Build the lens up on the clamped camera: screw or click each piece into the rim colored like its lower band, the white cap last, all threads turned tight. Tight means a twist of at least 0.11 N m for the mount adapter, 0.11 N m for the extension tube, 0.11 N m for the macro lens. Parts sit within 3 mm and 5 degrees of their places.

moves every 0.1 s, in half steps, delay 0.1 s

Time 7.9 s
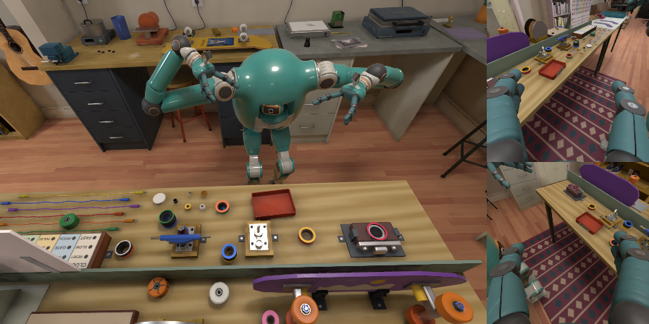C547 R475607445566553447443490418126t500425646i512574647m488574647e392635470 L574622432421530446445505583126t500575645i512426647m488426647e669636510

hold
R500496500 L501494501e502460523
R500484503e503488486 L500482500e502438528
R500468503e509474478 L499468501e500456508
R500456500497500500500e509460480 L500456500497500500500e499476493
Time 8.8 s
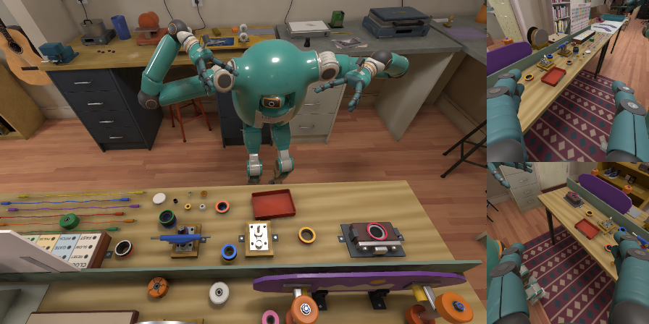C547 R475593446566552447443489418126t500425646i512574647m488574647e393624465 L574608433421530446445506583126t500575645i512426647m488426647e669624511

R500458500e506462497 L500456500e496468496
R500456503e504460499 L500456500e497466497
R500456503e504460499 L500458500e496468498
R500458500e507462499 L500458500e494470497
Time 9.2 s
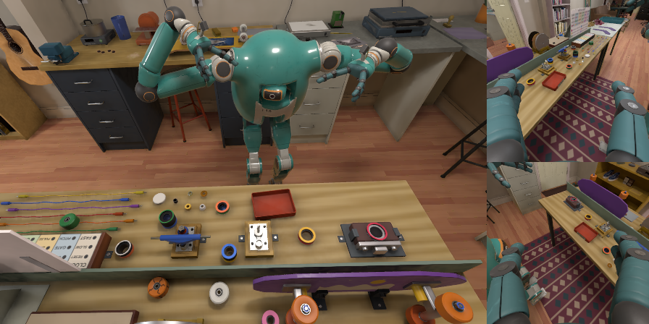C547 R475583446567552447443489418126t500425646i512574647m488574647e394615465 L574598433421530446445506583126t500575645i512426647m488426647e669617510

R501464499e508468500 L500464500e493472498
R502476496e511482500 L500478497e491482503
R502492493503500500500e510496496 L502496496503500500500e492500497
Re506502495 L502504496e495510494
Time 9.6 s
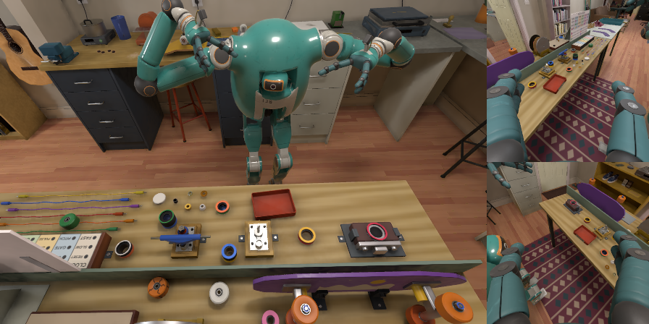C547 R475576445567552447443489418126t500425646i512574647m488574647e396608465 L574591433421530446445506583126t500575645i512426647m488426647e667611509

R500504497 Le499508496
hold
hold
L501498499500500497500t500499500i500501500m500501500
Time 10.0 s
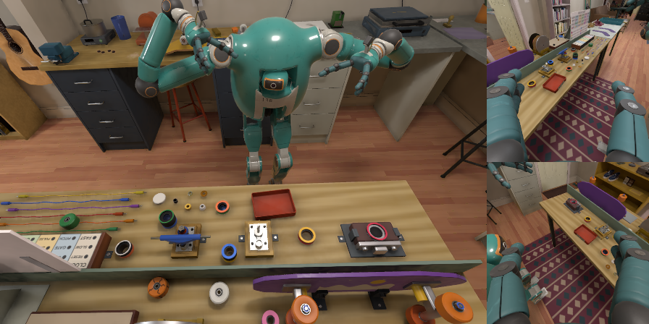C547 R475577445566553447443490418126t500425646i512574647m488574647e397609464 L574592432421530446445505583126t500575645i512426647m488426647e666613509

L512506478502496490500t500491500i500509500m500509500
L525514454501492480500t500488500i500512500m500512500
L540524429502488470500t500489500i500511500m500511500
L552530412501486463500t500492500i500511500m500511500
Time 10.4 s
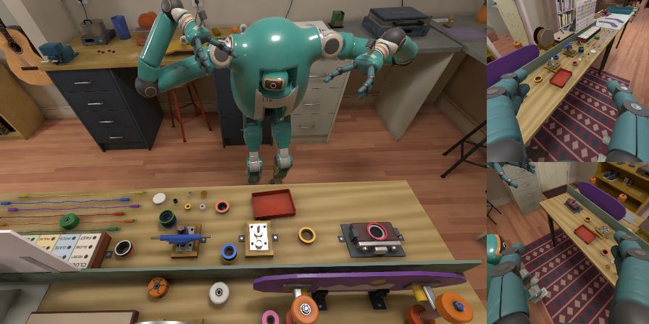C547 R475577445566553447443490418126t500425646i512574647m488574647e397608464 L578595425427539444443511581112t500565646i512436647m488436647e667608507

L555532404500484459500t500493500i500511500m500511500
L557534403501484458500t500494500i500511500m500511500e488464437
L557534403501484458500t500494500i500504500m500504500e481492424
L555534404501482458500t500493500i500504500m500504500e477500423
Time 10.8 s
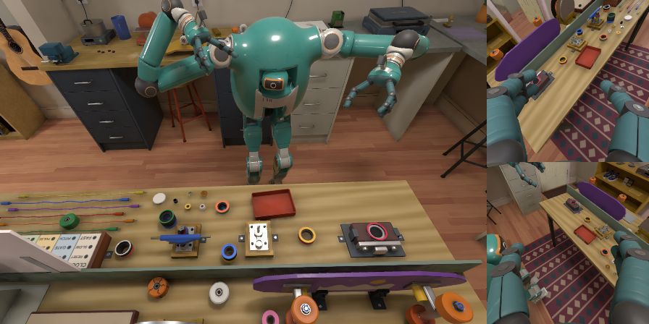C547 R475577445566553447443490418126t500425646i512574647m488574647e397608464 L591602404449558437440528575091t500557646i512448647m488448647e666596497

L552536404500482459500i500499500m500499500
L549532407498484460500i500508500m500508500
L540530423498486466500t500501500i500503500m500503500
L531520443498488474500t500499500i500500499m500500499
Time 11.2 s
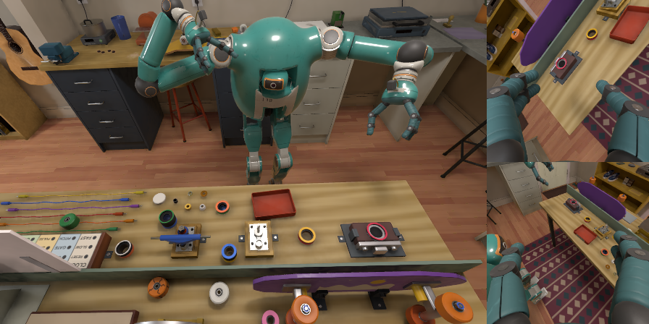C547 R475577445566553447443490418126t500425646i512574647m488574647e397608464 L603610383475570432442545568082t500551646i512452647m488452647e660597480

L517512468499494484500t500486499i500509499m500509499
Lt500497500i500499500m500499500
Lt500494499i500505500m500505500
Lt500505499i500496500m500496500
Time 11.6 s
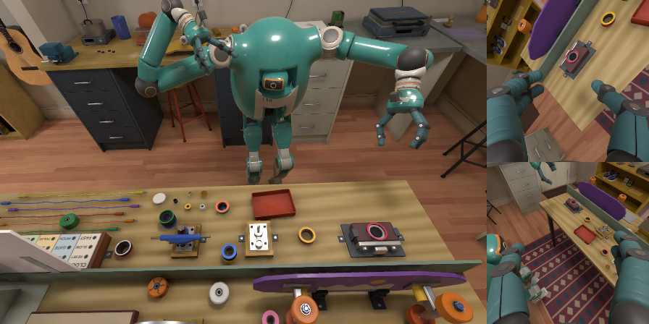C547 R475577445566553447443490418126t500425646i512574647m488574647e397608464 L606612377485571431444551565072t500545646i512455647m488455647e657597474

Lt500504500i500497500m500497500
B502498500
B504494500
B507490500
B510486500
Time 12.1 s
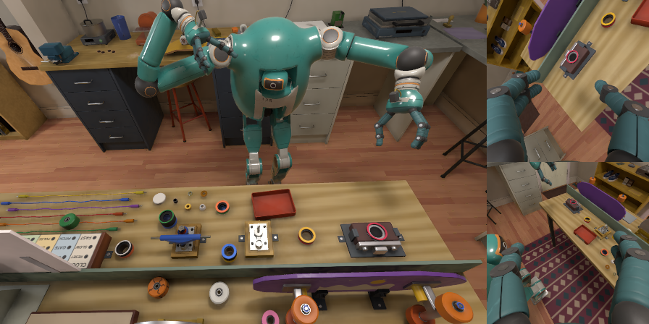C547 R475577444566553447443490418126t500425646i512574647m488574647e396608463 L606612377485571431444551565079t500549646i512453647m488453647e656597473

B514483500
B516479500
B518476500
B521473500
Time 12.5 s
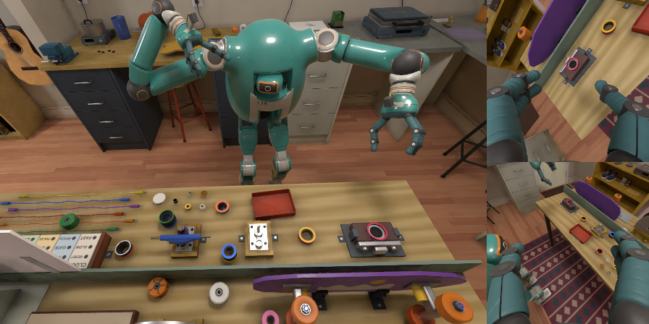C547 R468577438566553447443490418126t500425646i512574647m488574647e390608457 L599612370485571431444551565080t500549646i512452647m488452647e649597467

B523470500
B524468500
R499500499 B526466500
B527464500
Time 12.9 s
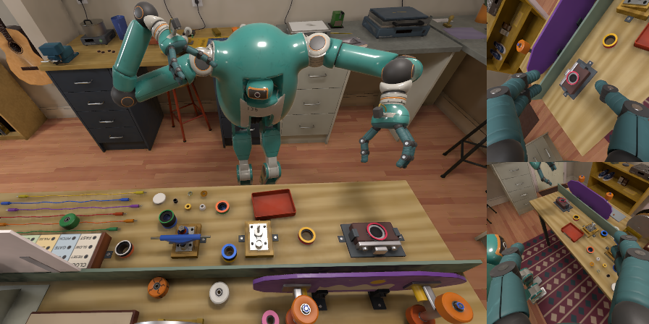C547 R457577426566553447443490418126t500425646i512574647m488574647e378608445 L587612359485571431444551565080t500549646i512452647m488452647e638597455

B528463500
B529462500
B529462500
B529462500
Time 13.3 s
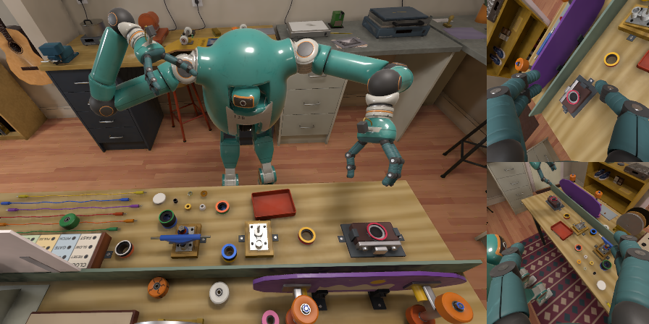C547 R442577412566553447443490418126t500425646i512574647m488574647e364608431 L573612345485571431444551565080t500549646i512452647m488452647e623597441

B528463500
B527464500
B527465500
B526467500
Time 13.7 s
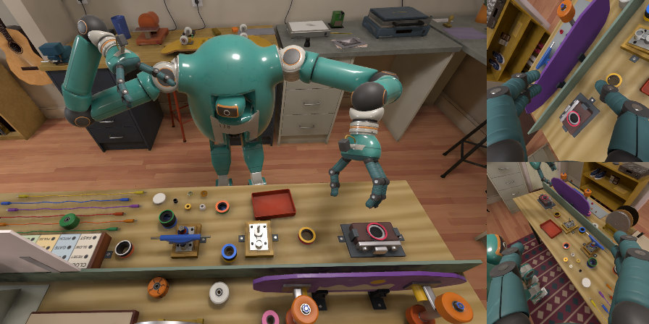C547 R427577397566553447443490418126t500425646i512574647m488574647e349608416 L558612330485571431444551565080t500549646i512452647m488452647e609597427

B524469500
B521471500
B519474500
B517477500
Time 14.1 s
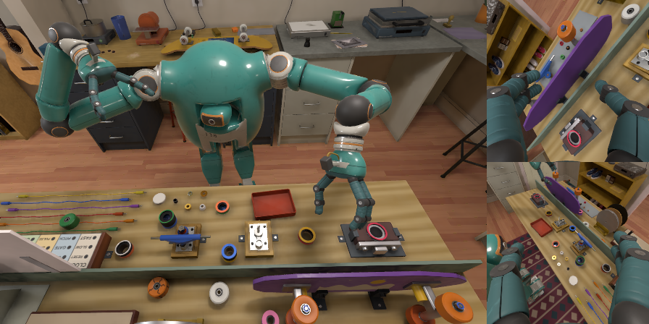C547 R415577385566553447443490418126t500425646i512574647m488574647e337608404 L546612318485571431444551565080t500549646i512452647m488452647e596597414

B515481500
B512484500
B509488500
B506492500
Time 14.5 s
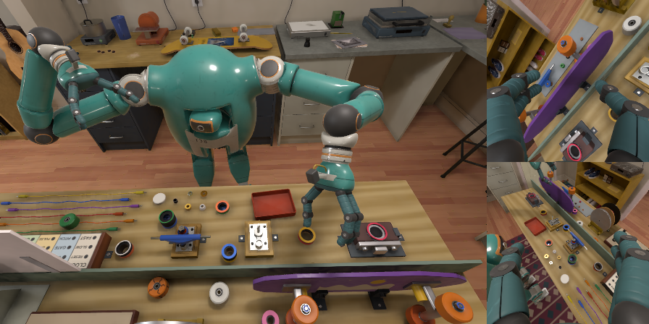C547 R407577377566553447443490418126t500425646i512574647m488574647e329608396 L538612310485571431444551565080t500549646i512452647m488452647e588597406

hold
hold
hold
hold
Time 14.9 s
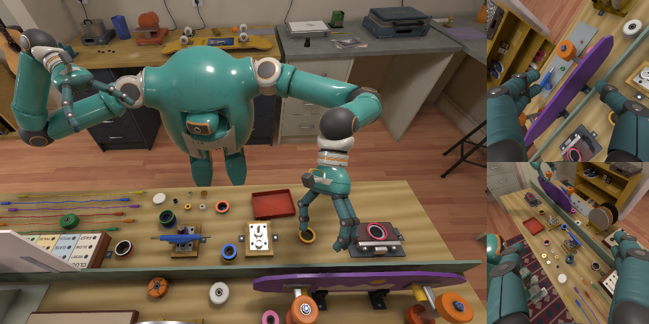C547 R405577375566553447443490418126t500425646i512574647m488574647e327608395 L536612308485571431444551565080t500549646i512452647m488452647e587597405

hold
hold
hold
L501504501501498501500t500499500i500501500m500501500
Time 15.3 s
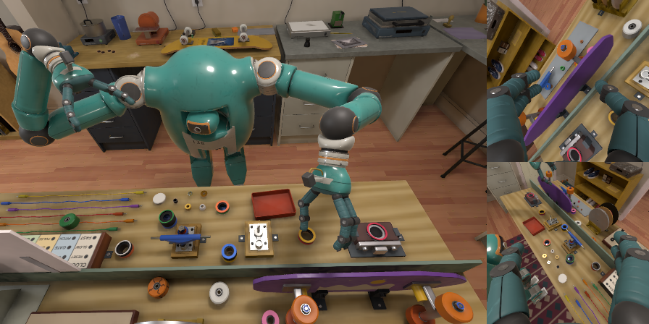C547 R405577375566553447443490418126t500425646i512574647m488574647e327608395 L536612308485571431444551565080t500549646i512452647m488452647e587597405

L502520511508492506500
L505538523519482512500
L506548527535466522500
L506552527549450528500
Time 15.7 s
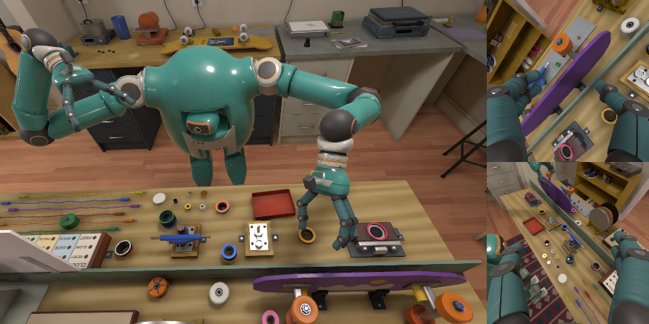C547 R405577376566553447443490418126t500425646i512574647m488574647e327608395 L537617311486575435437544564078t500549646i512453647m488453647e587598405

L506552527553440527500
L508554529550436524500
L508558531539430524500
L509564536525424523500
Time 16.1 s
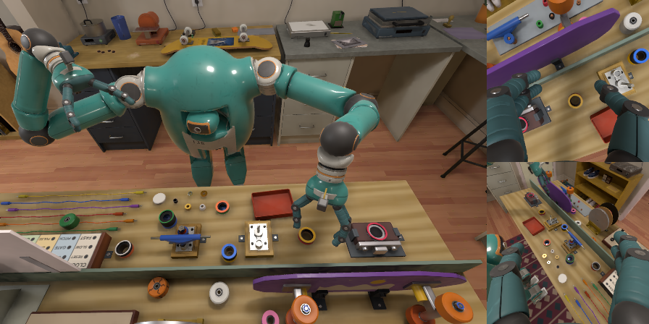C547 R405577375566553447443490418126t500425646i512574647m488574647e327608395 L538629317490592462409507540078t500549646i512453647m488453647e583600399

L509566538516420523500
L510564537514418520500
L509564536522420515500
L506562533531422509500
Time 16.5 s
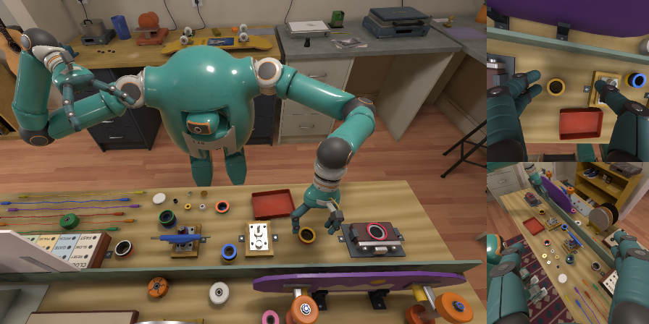C547 R405577376566553447443490418126t500425646i512574647m488574647e327608395 L540643326493596472402488482078t500549646i512453647m488453647e585606403

L506562530535422505500
L508562529534426501500
L506558524526448498500
L504550516514470498500
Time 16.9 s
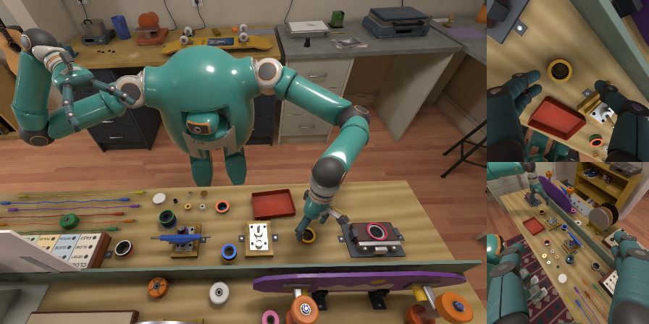C547 R405577375566553447443490418126t500425646i512574647m488574647e327608395 L542657333498600493429494429078t500548646i512453647m488453647e582611400

L501530507
L501510501501496499500
hold
hold
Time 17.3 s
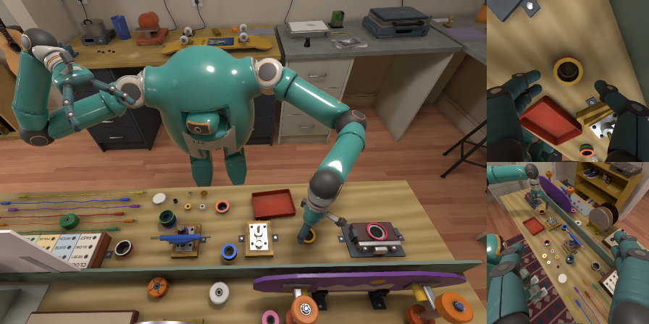C547 R405577376566553447443490418126t500425646i512574647m488574647e327608395 L543664335500600500440500420078t500548646i512453647m488453647e580614399

L500514497t500497500i500504500m500504500
L502530496t500496500i500505500m500505500
L503542497t500496500i500505500m500505500
L501542499t500497500i500505500m500505500
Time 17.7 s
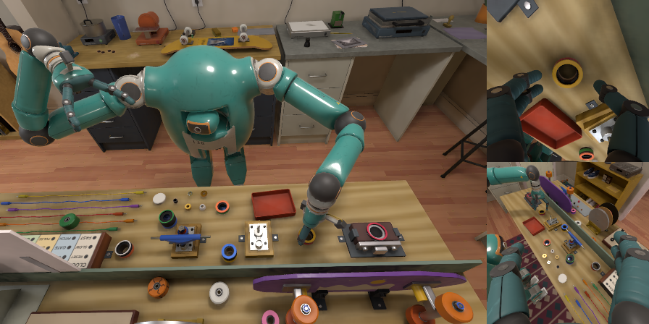C547 R405577376566553447443490418126t500425646i512574647m488574647e327608395 L543667335500600500440500420074t500546646i512456647m488456647e580615399

L499536499t500497500i500505500m500505500
L500526500t500496500i500505500m500505500
L501512499t500496500i500505500m500505500
L500504500500498500500t500495500i500505500m500505500
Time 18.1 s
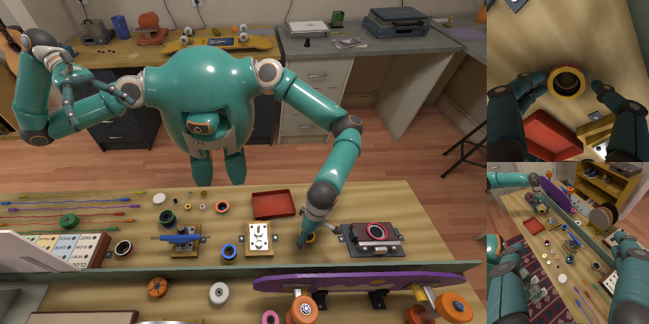C547 R405577376566553447443490418126t500425646i512574647m488574647e327608395 L543675334500600500440500420064t500543646i512461647m488461647e579619400

L500500500t500495500i500505500m500505500
L500500500500496500500t500495500i500505500m500505500
Lt500495500i500505500m500505500
L500500500500498500500t500495500i500505500m500505500
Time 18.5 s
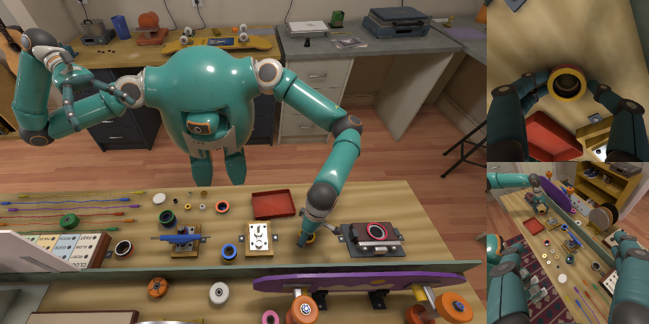C547 R405577376566553447443490418126t500425646i512574647m488574647e327608395 L543675334500600500441500419053t500537646i512467647m488466647e579619400

Lt500495500i500505500m500505500
Lt500496499i500502499m500502499
Lt500490497i500507498m500507498
Lt500484496i500511497m500511497
L501494499t500483496i500513497m500513497
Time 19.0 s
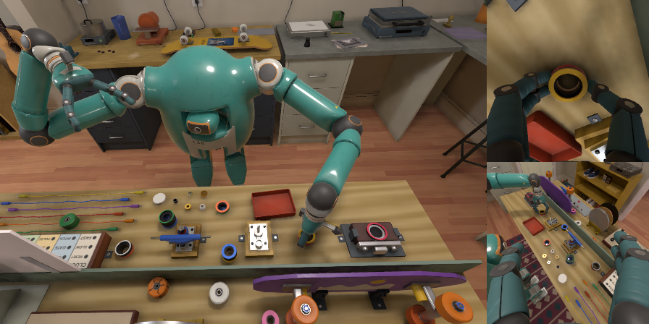C547 R405577376566553447443490418126t500425646i512574647m488574647e327608395 L543675334500600500442500418047t500534645i512469646m488469646e579619400

L507472499499496501500t500483496i500514497m500514497
L517448498496486501500
L534444498489458502500
L547452500480430508500
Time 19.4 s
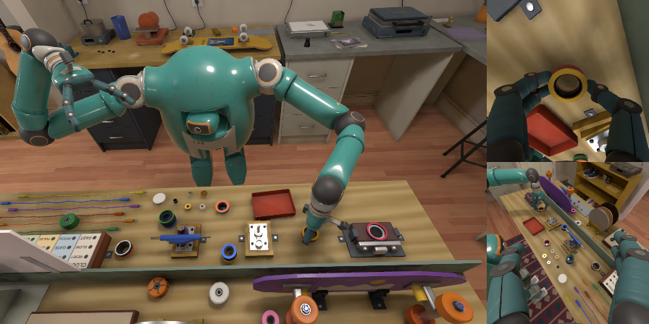C547 R405577376566553447443490418126t500425646i512574647m488574647e327608395 L546668334499600497449497414046t500533645i512470646m488470646e581616401

L550462500473416512500e538492561
L547470500473412515500
L545474499474410519500
L545474499477412522500
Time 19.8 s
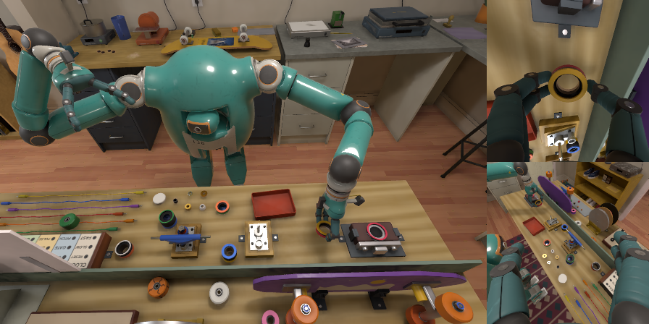C547 R405577376566553447443490418126t500425646i512574647m488574647e327608395 L556660333497597477511478403046t500533645i512470646m488470646e588614412

L545474499482412525500
L547474497489410527500
L548476496496410528500
L548478496499412528500
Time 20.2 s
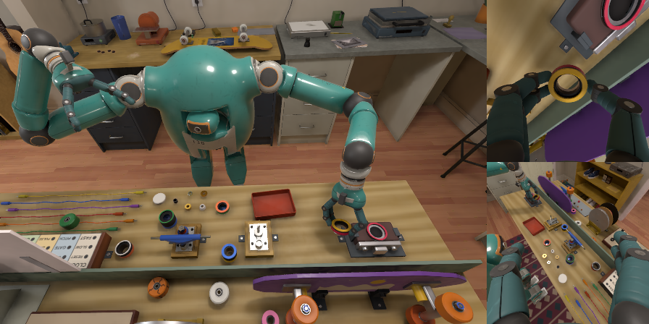C547 R405577376566553447443490418126t500425646i512574647m488574647e327608395 L566654333499594465572476435046t500533645i512470646m488470646e592612422

L551484496502410528500
L553492494506410527500
L551498493511410526500
L551500493518412525500
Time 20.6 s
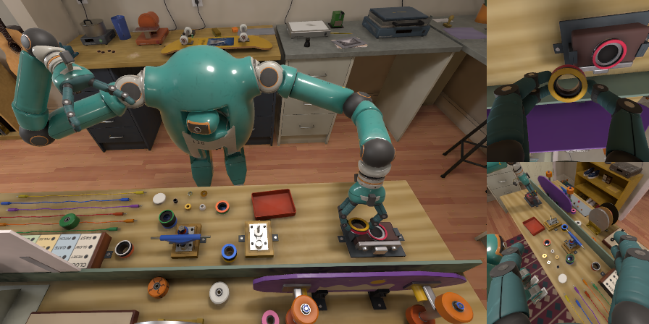C547 R405577376566553447443490418126t500425646i512574647m488574647e327608395 L578651331502595468600497495046t500533645i512470646m488470646e593612422

L551500493525412521500
L551500493528412518500
L551502493526412514500
L554506493525418509500
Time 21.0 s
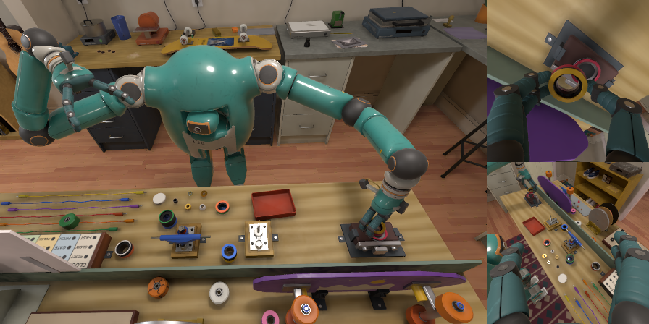C547 R405577376566553447443490418126t500425646i512574647m488574647e327608395 L589652330501599487580507559046t500533645i512470646m488470646e589612412

L553516494518438505500
L548524496511462500500
L530518499506482500500
L510506499
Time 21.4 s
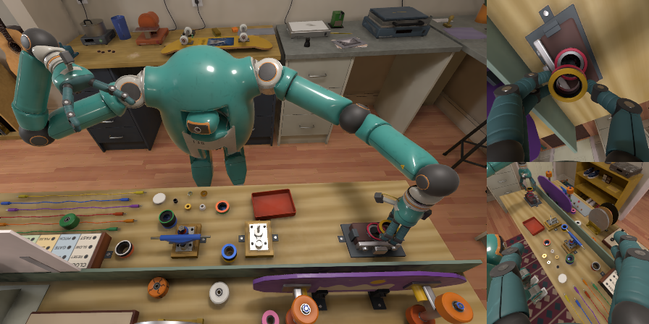C547 R405577375566553447443490418126t500425646i512574647m488574647e327608395 L600655329500600500550500587046t500533645i512470646m488470646e583610402

hold
hold
L491504508500500497500
L483508514
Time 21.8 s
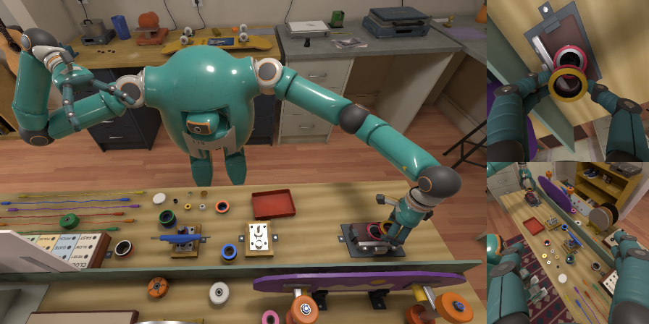C547 R405577376566553447443490418126t500425646i512574647m488574647e327608395 L600656329500600500549500587046t500533645i512470646m488470646e583610401

L480512514
L481516512
L488518508e502520511
L497516503
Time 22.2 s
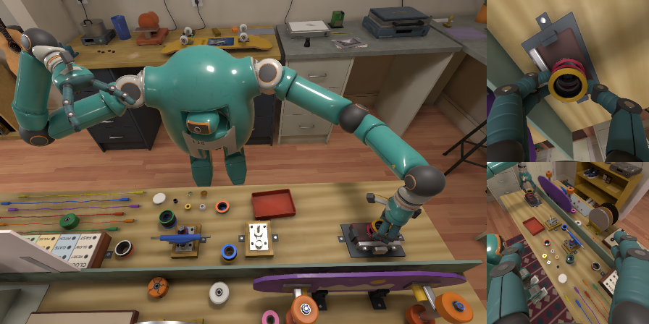C547 R405577376566553447443490418126t500425646i512574647m488574647e327608395 L596659332501600500549500587046t500533645i512470646m488470646e585612405

L500516500
L500512500
hold
L500504500
